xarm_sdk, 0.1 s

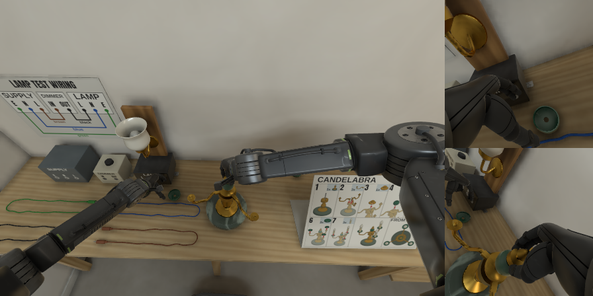R 468 1 1045, -4 1 -100, 92 38 -3, 18, tips 10 25 104, 21 57 105, 5 56 105, -8 33 50, -18 33 45. L 514 267 881, 8 -30 -95, -96 -27 1, 70, tips 12 2 105, 20 -80 105, 5 -80 106, -8 -34 55, -18 -32 50. Base. Head 3 49. Camera 134 3 1583, 66 3 -75, 5 -100 0
right.set_servo_cartesian([467.7, 1.5, 1044.6, -178.1, -1.1, 112.5])
right.set_gripper_position(194)
right.move_thumb(10.1, 25.5, 103.8)
right.move_index(20.6, 56.9, 105.5)
right.move_middle(4.9, 56.1, 105.3)
right.move_ring(-8.0, 33.4, 49.6)
right.move_little(-17.6, 32.9, 44.7)
left.set_servo_cartesian([513.8, 266.8, 881.2, 179.6, -17.9, -74.0])
left.set_gripper_position(733)
left.move_thumb(12.3, 1.9, 104.7)
left.move_index(20.2, -80.1, 105.4)
left.move_middle(5.1, -80.3, 105.7)
left.move_ring(-8.4, -33.9, 55.2)
left.move_little(-18.2, -32.4, 50.1)
base.move(0.0, 0.0, 0.0)
head.move(2.9, 48.7)

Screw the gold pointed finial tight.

right.set_servo_cartesian([466.1, 6.1, 1045.0, -178.1, -1.9, 87.6])
right.set_gripper_position(39)
right.move_thumb(17.0, 44.6, 97.2)
right.move_index(17.7, 42.8, 101.4)
right.move_middle(4.8, 43.5, 100.5)
right.move_ring(-8.0, 34.0, 48.5)
right.move_little(-17.6, 33.9, 43.9)
left.set_servo_cartesian([513.6, 267.0, 881.2, 179.5, -18.0, -74.0])
left.set_gripper_position(731)
left.move_thumb(12.4, 1.9, 104.7)
left.move_index(20.2, -80.2, 105.4)
left.move_middle(5.1, -80.4, 105.7)
left.move_ring(-8.4, -33.9, 54.5)
left.move_little(-17.9, -32.5, 49.4)
base.move(-0.2, 0.0, 0.0)
head.move(2.8, 48.7)
